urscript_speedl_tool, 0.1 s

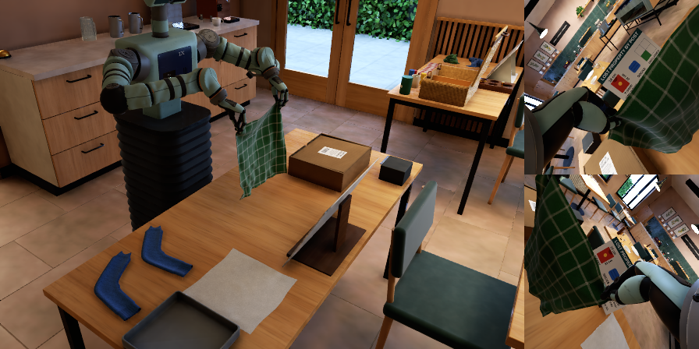R -71 596 1343, 7 100 -5, 98 -8 -16, 0, tips 10 44 102, 17 34 102, 2 46 109. L 85 596 1573, 7 100 -5, -72 9 69, 0, tips 13 -37 104, 18 -42 105, 4 -36 104. Base. Camera 968, 1 50 87, 100 -2 0

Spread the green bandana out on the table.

speedl(in_tool([0.000, 0.000, 0.000, 0.00, 0.00, 0.00]), a=5) # right
rq_move(255) # right
set_thumb([0.000, 0.000, 0.000]) # right
set_index([0.000, 0.000, 0.000]) # right
set_middle([0.000, 0.000, 0.000]) # right
speedl(in_tool([0.004, -0.001, 0.002, 0.00, 0.00, 0.00]), a=5) # left
rq_move(255) # left
set_thumb([0.000, 0.000, 0.000]) # left
set_index([0.000, 0.000, 0.000]) # left
set_middle([0.000, 0.000, 0.000]) # left
set_base([0.000, 0.000, 0.00])
